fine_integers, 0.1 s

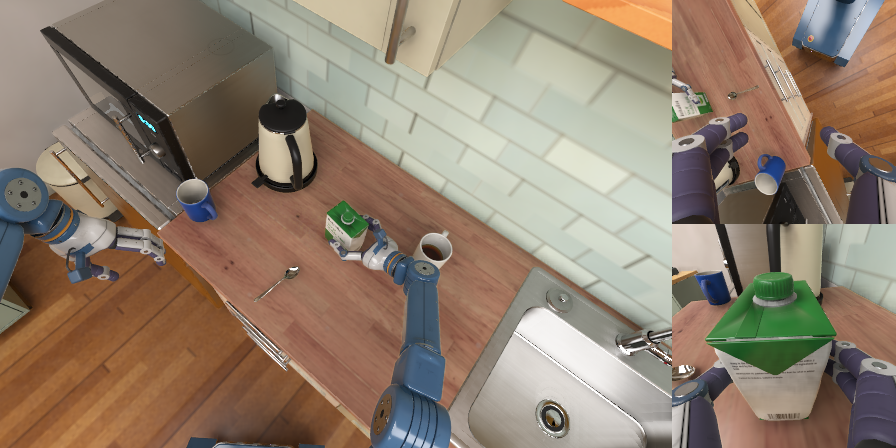R 799 -253 992, 65 67 -36, 72 -69 0, 78, tips 0 -51 146, 12 45 147, -12 45 147. L 595 149 1184, 2 -32 -95, -36 88 -30, 80, tips 0 49 146, 12 -48 147, -12 -48 147. Camera 355 -190 1830, 49 -3 -87, 6 -100 6
79904,-25300,99162,-20940,-8898,-14402,7805,0,-5056,14578,1152,4459,14664,-1152,4459,14664,59484,14897,118432,5641,-30059,4950,7995,0,4920,14581,1152,-4785,14672,-1151,-4786,14672

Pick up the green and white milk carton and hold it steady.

80023,-25169,98767,-20845,-8810,-14489,7036,0,-4153,14525,1152,3950,14614,-1152,3949,14615,59493,14906,118435,5639,-30056,4949,8021,0,4940,14601,1152,-4763,14667,-1151,-4764,14667
